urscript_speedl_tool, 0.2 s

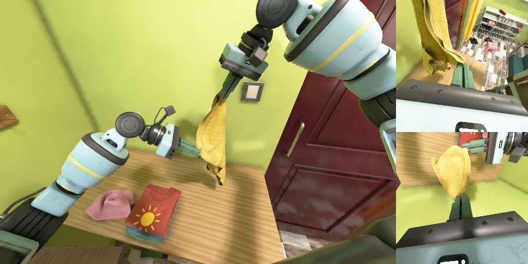R 82 123 408, -36 91 23, -93 -33 -15, 3. L -6 290 335, 86 51 6, 8 -1 -100, 3. Base. Head -12 33. Camera 634, 0 55 84, 100 0 0

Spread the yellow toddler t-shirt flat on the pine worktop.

speedl(in_tool([-0.012, 0.002, 0.009, -0.01, 0.01, 0.53]), a=5) # right
rq_move(255) # right
speedl(in_tool([0.036, 0.036, -0.034, 0.13, -0.18, -0.08]), a=5) # left
rq_move(255) # left
set_base([0.000, 0.000, 0.00])
set_head([0.00, 0.00])
